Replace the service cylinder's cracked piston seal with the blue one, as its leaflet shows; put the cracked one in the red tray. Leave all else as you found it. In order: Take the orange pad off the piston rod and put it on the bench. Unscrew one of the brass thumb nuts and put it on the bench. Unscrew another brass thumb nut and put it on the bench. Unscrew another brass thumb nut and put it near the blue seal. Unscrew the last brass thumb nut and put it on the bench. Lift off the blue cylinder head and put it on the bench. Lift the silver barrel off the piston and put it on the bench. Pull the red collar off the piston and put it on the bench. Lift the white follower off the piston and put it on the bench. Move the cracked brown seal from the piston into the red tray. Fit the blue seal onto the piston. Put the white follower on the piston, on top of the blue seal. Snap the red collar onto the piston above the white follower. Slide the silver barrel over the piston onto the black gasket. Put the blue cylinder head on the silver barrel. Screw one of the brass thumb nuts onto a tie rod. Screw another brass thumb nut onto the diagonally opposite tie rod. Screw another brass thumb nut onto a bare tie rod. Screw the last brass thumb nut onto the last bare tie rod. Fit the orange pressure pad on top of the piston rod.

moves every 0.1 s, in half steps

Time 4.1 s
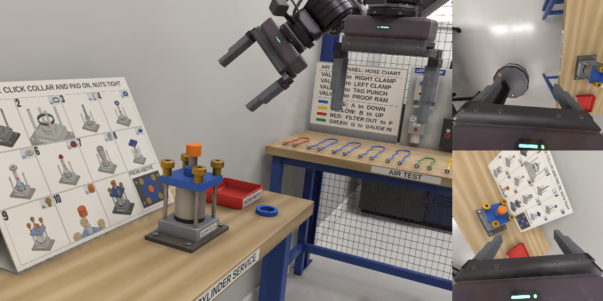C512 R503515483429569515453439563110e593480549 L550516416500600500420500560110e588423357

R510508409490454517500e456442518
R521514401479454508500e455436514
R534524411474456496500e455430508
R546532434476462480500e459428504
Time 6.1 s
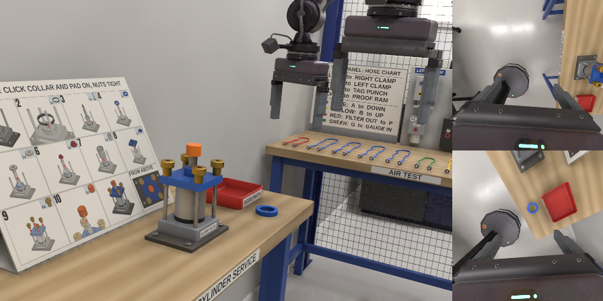C512 R536534503500600500438500578110e574423554 L550516415500600500420500560110e588424357

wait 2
R502498502
hold
R504496504
hold
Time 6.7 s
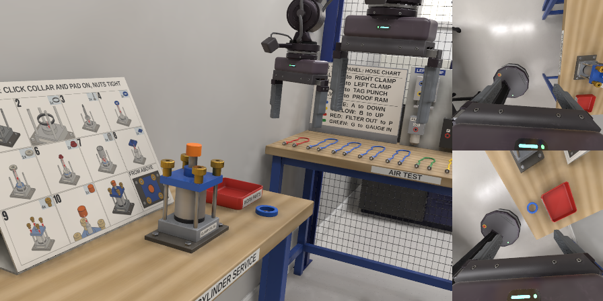C512 R536534503500600500438500578110e574423554 L550516415500600500420500560110e588424357

hold
hold
B501502499
B503507496
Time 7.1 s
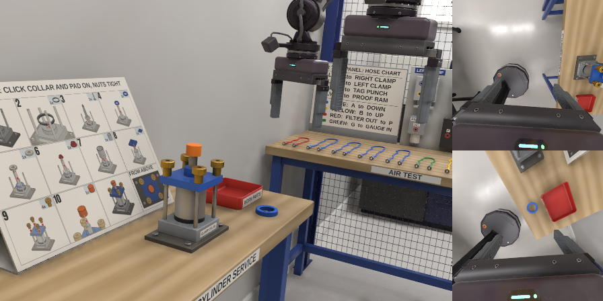C512 R536533503500600500438500578110e574423554 L550516415500600500420500560110e588424357

B506514492
B510521488
B514528484
B517534481
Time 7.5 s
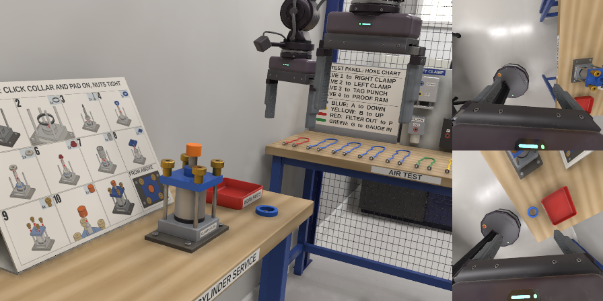C512 R532533499500600499441500581110e571423549 L542516411500600500423500563110e579424351

B519540477
B521545474
B523549472
B525552470
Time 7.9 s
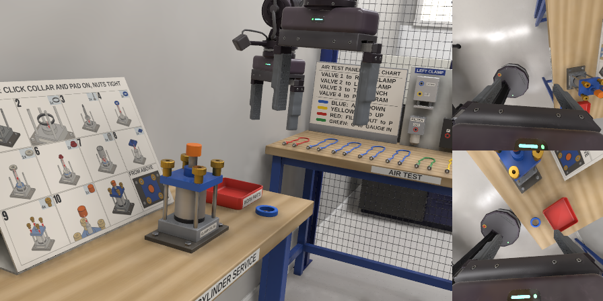C512 R522533490500600500448500585110e566423537 L524516401500600500428500570110e558424340

B527554469
B528556468
B528556468
B527556468
